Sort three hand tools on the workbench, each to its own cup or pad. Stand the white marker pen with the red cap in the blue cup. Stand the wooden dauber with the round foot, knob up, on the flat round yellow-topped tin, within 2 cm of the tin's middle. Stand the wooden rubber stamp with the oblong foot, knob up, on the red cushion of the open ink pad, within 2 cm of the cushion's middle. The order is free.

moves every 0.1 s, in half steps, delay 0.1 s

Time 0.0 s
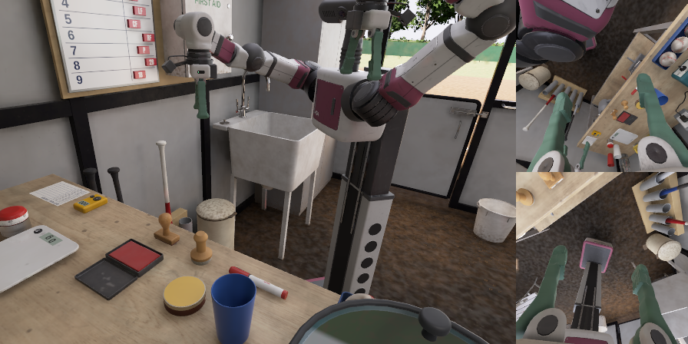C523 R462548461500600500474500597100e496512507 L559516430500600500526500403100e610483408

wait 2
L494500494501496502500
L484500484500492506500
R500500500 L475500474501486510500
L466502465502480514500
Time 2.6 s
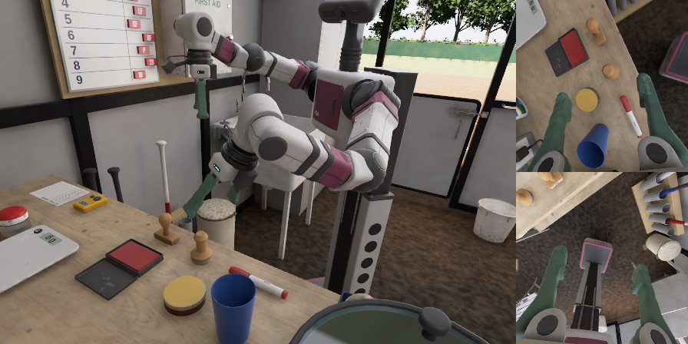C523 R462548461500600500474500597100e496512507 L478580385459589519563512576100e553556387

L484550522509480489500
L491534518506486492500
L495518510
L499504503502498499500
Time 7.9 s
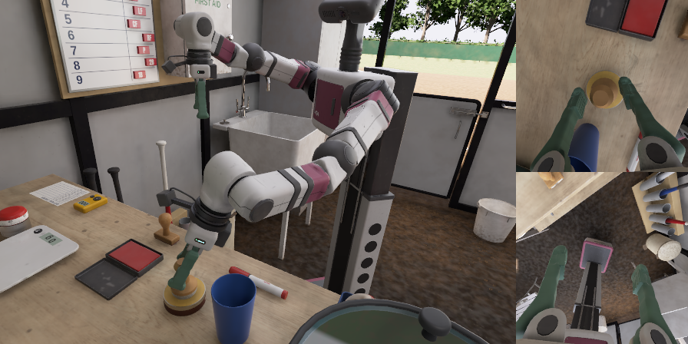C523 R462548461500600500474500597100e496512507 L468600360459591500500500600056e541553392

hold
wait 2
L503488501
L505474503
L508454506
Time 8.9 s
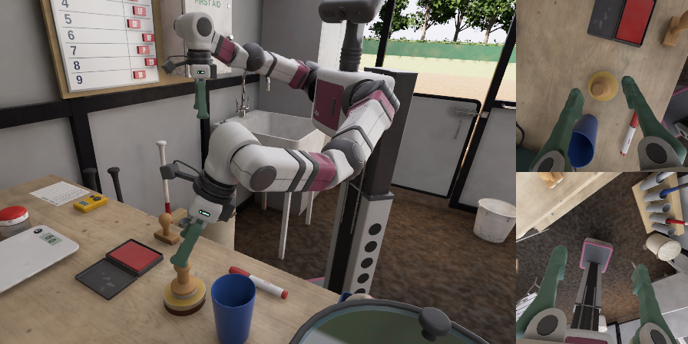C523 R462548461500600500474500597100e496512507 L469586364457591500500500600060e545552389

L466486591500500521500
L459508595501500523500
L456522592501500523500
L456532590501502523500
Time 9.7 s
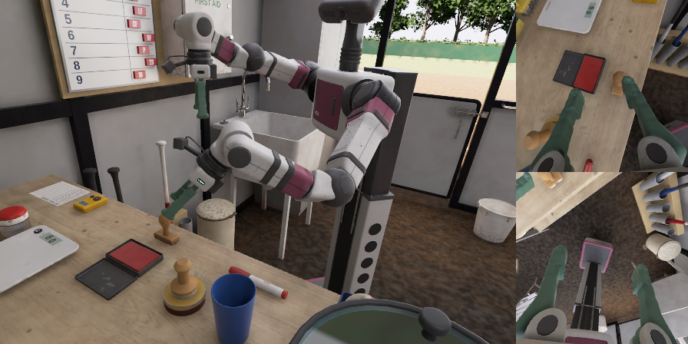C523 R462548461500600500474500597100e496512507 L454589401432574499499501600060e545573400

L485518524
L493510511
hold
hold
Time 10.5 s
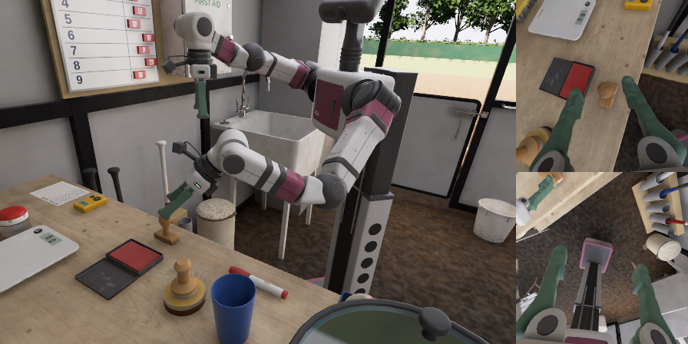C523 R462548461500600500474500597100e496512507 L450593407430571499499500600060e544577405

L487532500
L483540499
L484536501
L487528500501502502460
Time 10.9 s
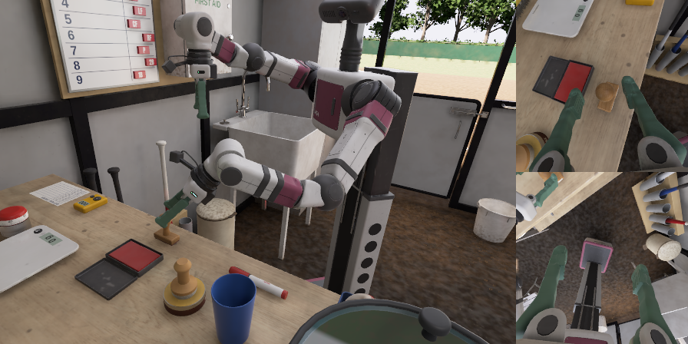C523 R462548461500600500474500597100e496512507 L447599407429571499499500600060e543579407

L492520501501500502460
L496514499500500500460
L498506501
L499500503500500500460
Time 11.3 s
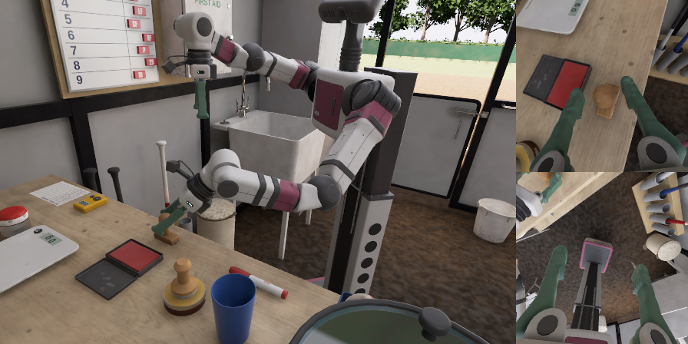C523 R462548461500600500474500597100e496512507 L445604407429570500500500600055e542580409

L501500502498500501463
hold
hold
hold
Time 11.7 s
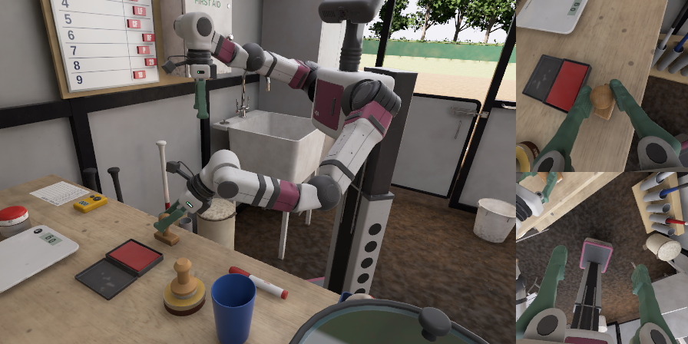C523 R462548461500600500474500597100e496512507 L445605407429570500500500600025e542581409

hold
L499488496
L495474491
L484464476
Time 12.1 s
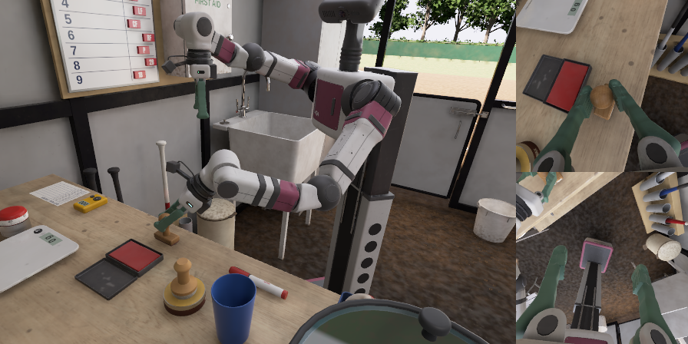C523 R462548461500600500474500597100e496512507 L445604407429570500500500600023e542580409

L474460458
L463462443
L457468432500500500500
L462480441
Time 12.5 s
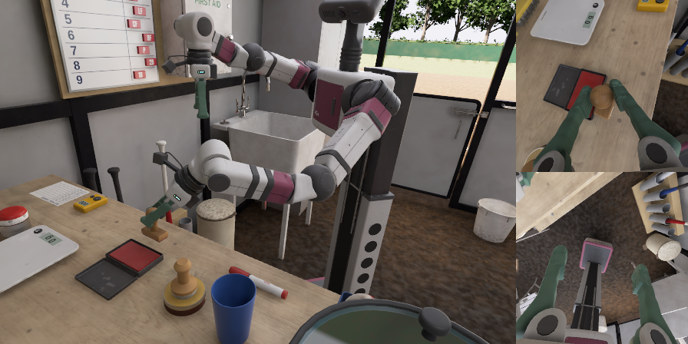C523 R462548461500600500474500597100e496512507 L439596398429571500500500600025e536571406

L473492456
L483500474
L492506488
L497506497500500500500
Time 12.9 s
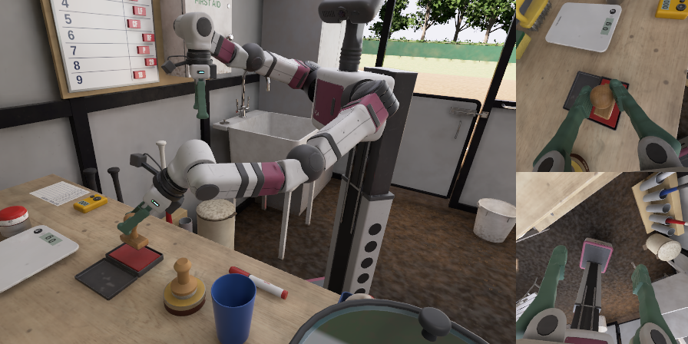C523 R462548461500600500474500597100e496512507 L433593388429571500500500600025e529560405

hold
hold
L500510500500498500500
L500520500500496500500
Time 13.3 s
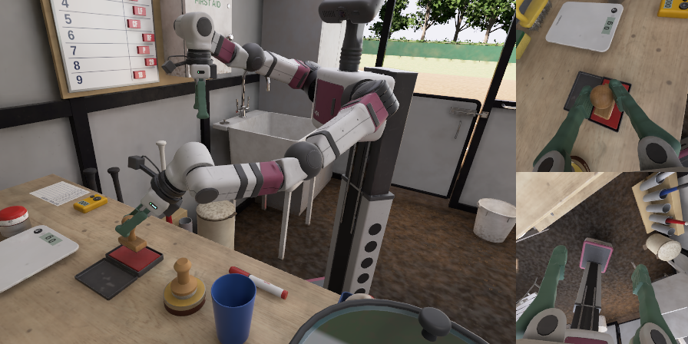C523 R462548461500600500474500597100e496512507 L432594387429571500500500600024e528559406

L502524499500496500500
L503524501500496500500
L501520502
L500514500500498500537
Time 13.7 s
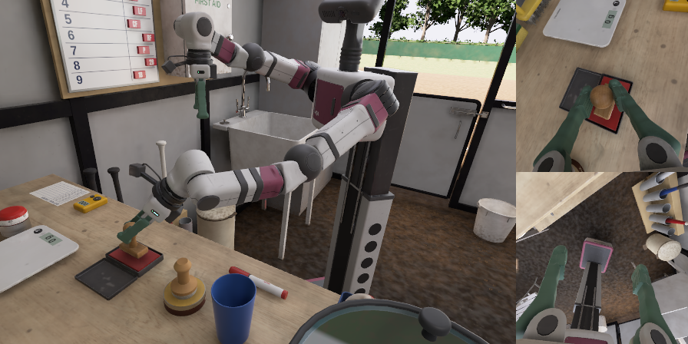C523 R462548461500600500474500597100e496512507 L432599387429571499497500600023e528561407

L500506500
hold
hold
hold
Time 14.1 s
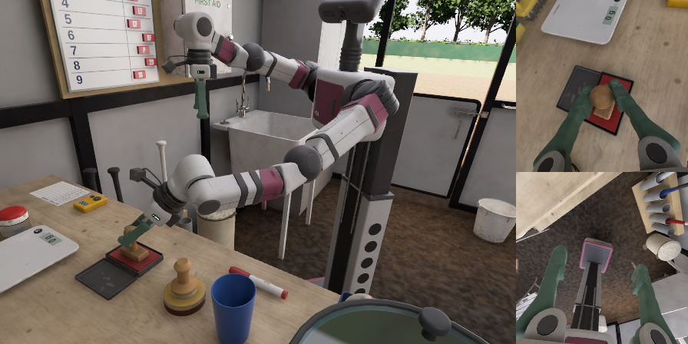C523 R462548461500600500474500597100e496512507 L432601387429571498497500600023e528562407

hold
hold
hold
hold
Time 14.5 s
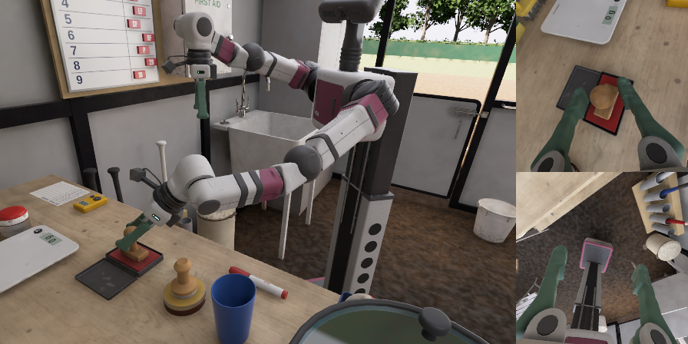C523 R462548461500600500474500597100e496512507 L432601387429571498497500600052e528562407

hold
hold
hold
L506492500
L518486498499502498500
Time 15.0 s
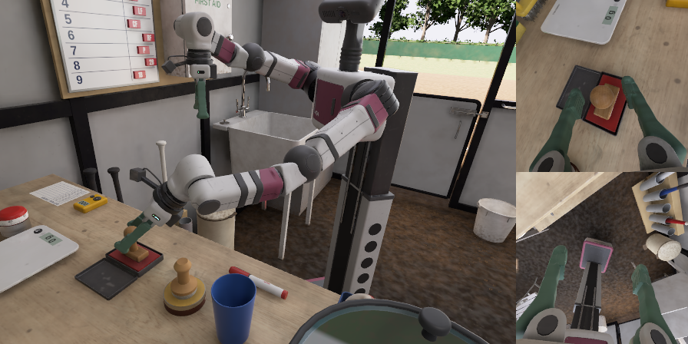C523 R462548461500600500474500597100e496512507 L432601387429571498497499600060e528562407

L541486495498506492500
L558486492496510487500
L570492490495516478500
L576498488493520473500
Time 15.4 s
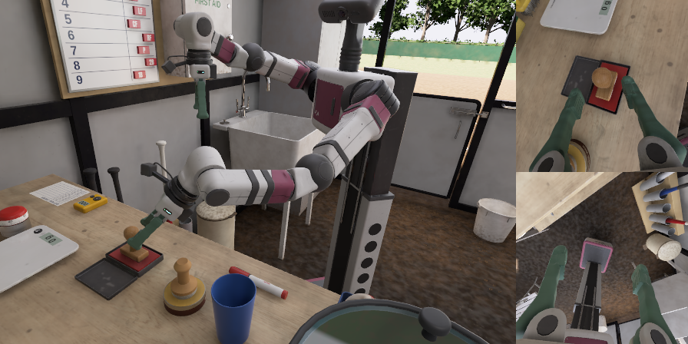C523 R462548461500600500474500597100e496512507 L442598386435576500502502600060e534565403

L576502488493522471500
L576502488492524469486
L576504488494524468500
L576506488494522468500
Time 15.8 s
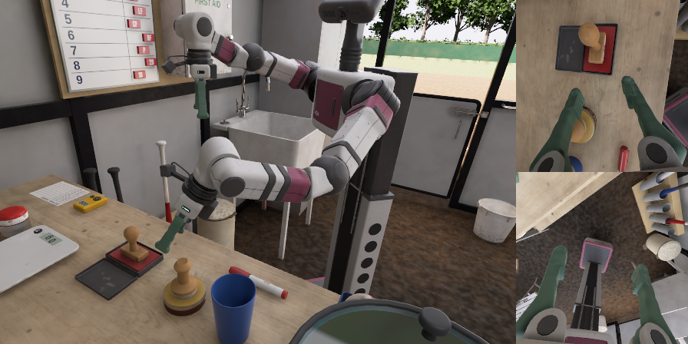C523 R462548461500600500474500597100e496512507 L459598383453588504520506598060e541564397

L578508487492522469500
L577508486492522469500
L577510486494522468500
L575510486495522470500
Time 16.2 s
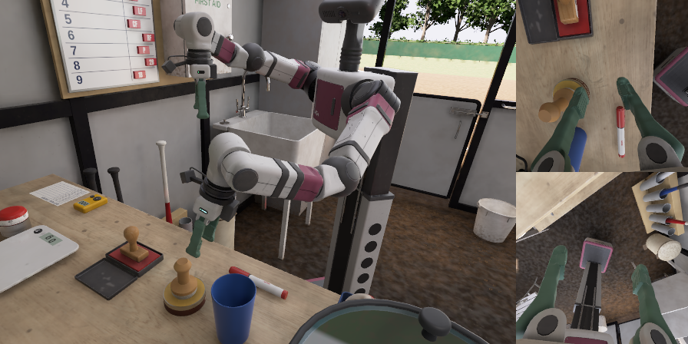C523 R462548461500600500474500597100e496512507 L476600380475597505537505593046e545562393

L572512487493520473500
L566512489495516477500
L550514492497510484500
L532514494498506492500
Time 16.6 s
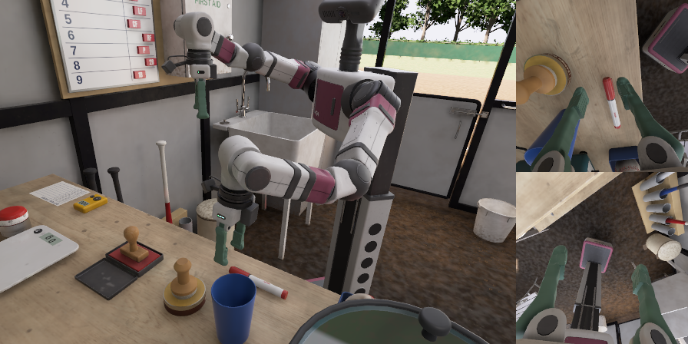C523 R462548461500600500474500597100e496512507 L491603378493600503549501587046e550563391

L514508498
hold
L500500500
hold
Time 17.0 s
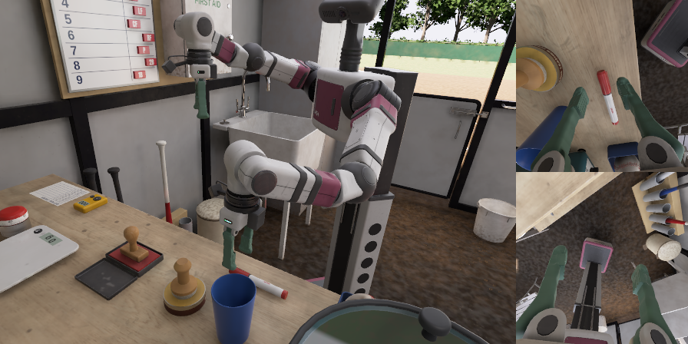C523 R462548461500600500474500597100e496512507 L494604377495600502551501586046e553564390

L500502500
L501514502
L501528502502500499500
L501538502
L500544500502498499461
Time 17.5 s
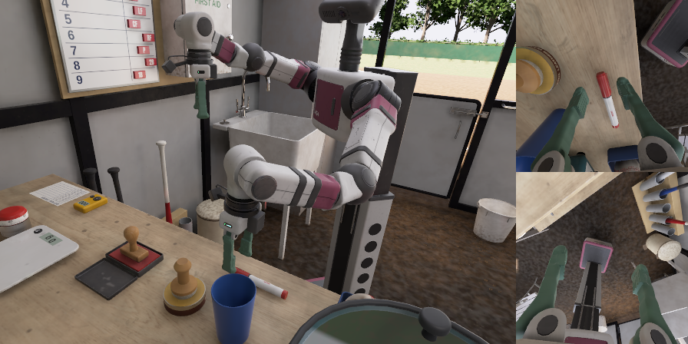C523 R462548461500600500474500597100e496512507 L494607377495600503551500586046e553565391

L500536500
L501522502
L501510502
hold
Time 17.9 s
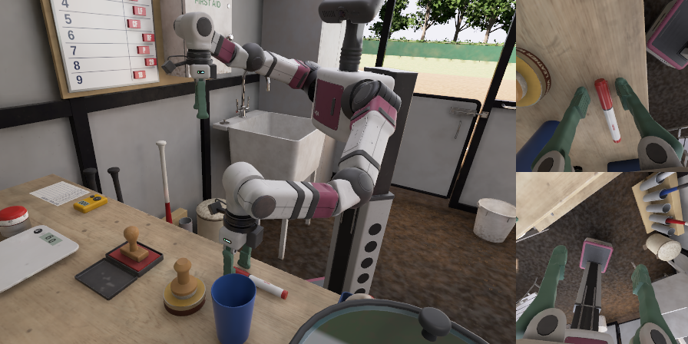C523 R462548461500600500474500597100e496512507 L494615377496600504550499587038e553568392

hold
hold
hold
hold
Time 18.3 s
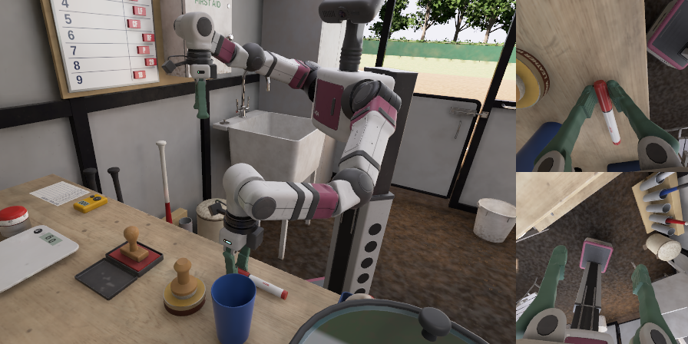C523 R462548461500600500474500597100e496512507 L494615377496600504550499587017e553569392

L499486498
L499470498499498503500
L496450495500494513500
L495436491503490522500
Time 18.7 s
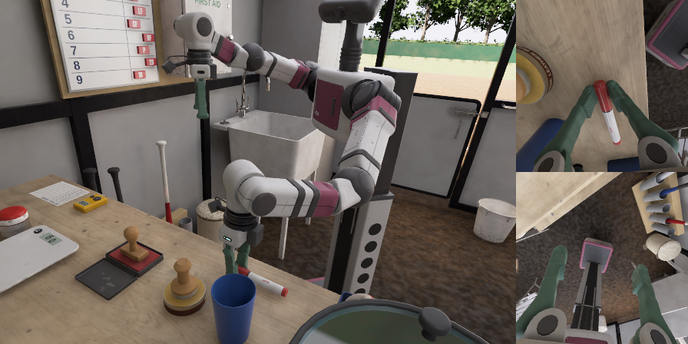C523 R462548461500600500474500597100e496512507 L494612377495600503550500587016e553567392

L495432485505488528500
L494432481505486530500
L494432481506484532500
L494434481504484532500
